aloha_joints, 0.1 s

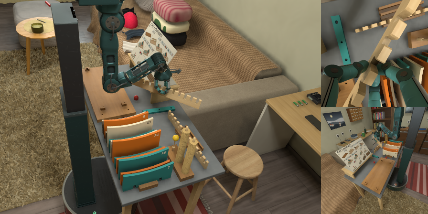R joints 6 -6 131 27 -95 129, 379 28 1022, 10 -15 -98, -63 -78 5, 5, tips 0 -19 153, 5 3 151, -6 3 150. Torso joints 836. Base. Camera -171 -1108 2014, 32 68 -66, 93 -34 11
[0.113, -0.112, 2.293, 0.478, -1.658, 2.251, 0.03, 0.000, -0.019, 0.153, 0.005, 0.003, 0.151, -0.006, 0.003, 0.150, 0.836, 0.000, 0.000, 0.000]

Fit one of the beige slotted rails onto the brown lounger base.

[-0.039, -0.212, 2.390, 0.461, -1.653, 2.274, 0.07, 0.000, 0.004, 0.140, -0.018, -0.010, 0.132, 0.015, -0.009, 0.134, 0.836, 0.000, 0.000, 0.000]
